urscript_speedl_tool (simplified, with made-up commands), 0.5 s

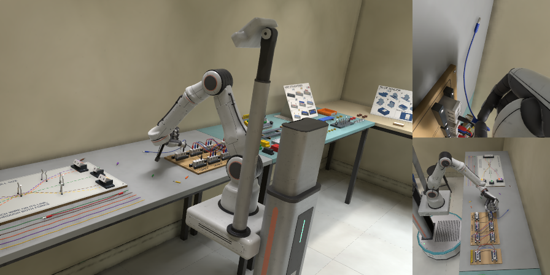R -44 693 2002, 75 36 56, -60 1 80, 0, tips 25 55 155, 26 76 157, 9 64 89, -14 61 79, -31 60 72. Base. Camera 785, 4 31 95, 99 -12 0

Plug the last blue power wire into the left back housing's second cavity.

speedl(in_tool([0.003, 0.000, 0.002, 0.00, 0.00, 0.00]), a=5)
rq_move(255)
set_thumb([-0.001, -0.003, 0.002])
set_index([-0.002, 0.005, 0.002])
set_middle([0.000, 0.000, 0.000])
set_ring([0.000, 0.000, 0.000])
set_little([0.000, 0.000, 0.000])
set_base([0.000, 0.000, 0.000])
